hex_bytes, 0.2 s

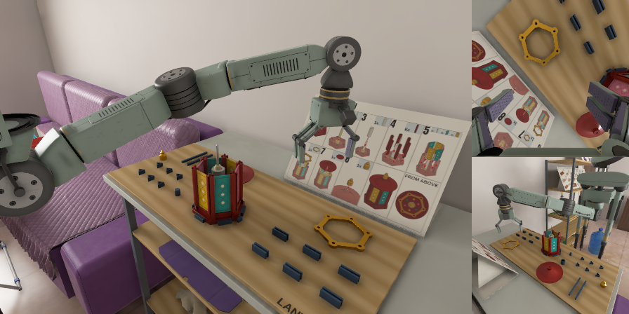R 219 304 631, -2 100 -1, -99 -2 -16, 120. Base. Camera 480, 0 43 90, 100 0 0

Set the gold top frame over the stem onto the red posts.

99074C9A87EE7EE733000800800800
